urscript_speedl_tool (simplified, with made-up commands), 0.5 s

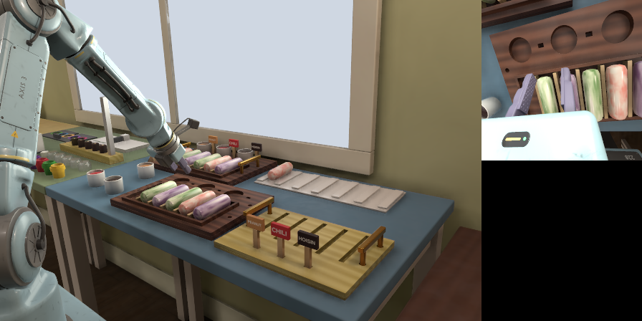R -165 321 1010, 35 82 45, 79 1 -61, 42. Base. Camera 415, -1 29 96, 100 5 0

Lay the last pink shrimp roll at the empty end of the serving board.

speedl(in_tool([0.187, 0.106, 0.105, 0.01, -0.08, -0.01]), a=5)
rq_move(105)
set_base([0.000, 0.000, 0.000])
